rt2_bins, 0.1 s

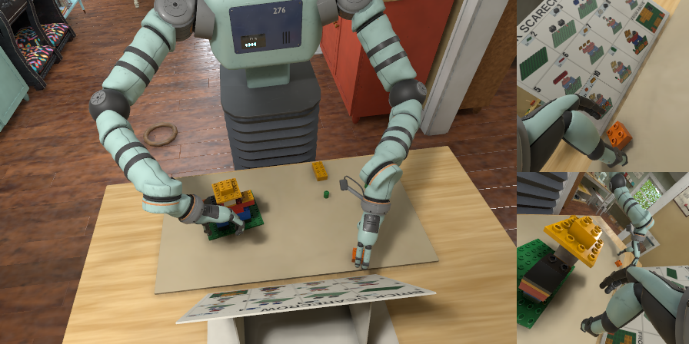R 517 -171 896, 0 0 -100, 0 100 0, 56, tips 13 5 104, 18 73 105, 3 74 105. L 579 159 833, 0 0 -100, -95 33 0, 68, tips 13 1 105, 18 -80 105, 3 -79 105. Base. Camera 965 -72 1594, -67 0 -75, 9 99 -8

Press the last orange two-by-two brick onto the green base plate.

0 128 128 128 128 128 128 78 128 128 128 128 128 128 128 128 128 128 128 121 128 128 128 79 128 124 128 128 132 128 128 132 128 128 128 128
